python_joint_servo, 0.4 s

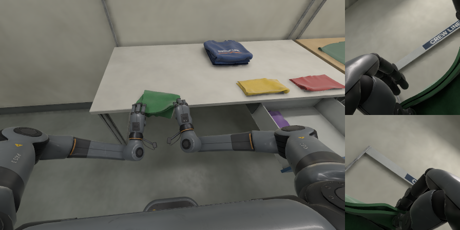R joints 42 46 -90 93 -67 -78 132, 578 -63 867, 92 11 -37, 37 4 93, 1, tips 17 35 124, 24 51 125, 6 54 125, -13 48 121. L joints 55 46 -112 88 -59 -92 145, 577 107 841, 95 -9 -31, -31 3 -95, 34, tips 17 -21 123, 26 -72 125, 6 -72 124, -15 -72 121. Torso joints 616. Base. Head -5 52. Camera 125 -6 1364, 61 -5 -79, -9 -100 0
right.servo_j([0.742, 0.802, -1.578, 1.630, -1.167, -1.363, 2.306])
right.gripper.move(0.001)
right.move_thumb(0.017, 0.035, 0.124)
right.move_index(0.024, 0.051, 0.125)
right.move_middle(0.006, 0.054, 0.125)
right.move_ring(-0.013, 0.048, 0.121)
left.servo_j([0.959, 0.799, -1.953, 1.537, -1.036, -1.608, 2.530])
left.gripper.move(0.034)
left.move_thumb(0.017, -0.021, 0.123)
left.move_index(0.026, -0.072, 0.125)
left.move_middle(0.006, -0.072, 0.124)
left.move_ring(-0.015, -0.072, 0.121)
torso.move(0.616)
base.move(0.000, 0.000, 0.000)
head.move(-0.086, 0.908)

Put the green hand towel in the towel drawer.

right.gripper.move(0.000)
right.move_thumb(0.024, 0.078, 0.100)
right.move_index(0.022, 0.026, 0.112)
right.move_middle(0.006, 0.039, 0.117)
right.move_ring(-0.012, 0.048, 0.121)
left.servo_j([0.953, 0.795, -1.954, 1.535, -1.039, -1.614, 2.528])
left.gripper.move(0.023)
left.move_thumb(0.017, -0.026, 0.123)
left.move_index(0.026, -0.066, 0.125)
left.move_middle(0.006, -0.064, 0.124)
left.move_ring(-0.015, -0.064, 0.121)
